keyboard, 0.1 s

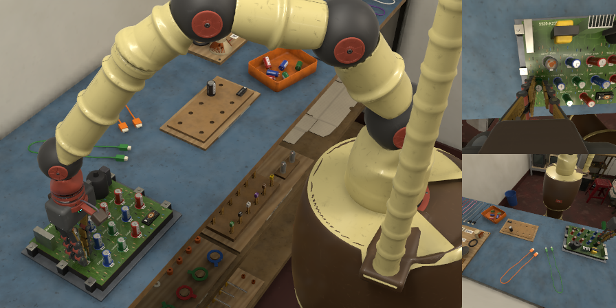R -304 1139 897, 0 100 1, 55 -1 84, 16. Camera 1961, 1 69 73, 100 -1 0

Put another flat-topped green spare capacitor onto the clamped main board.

> f1 x16
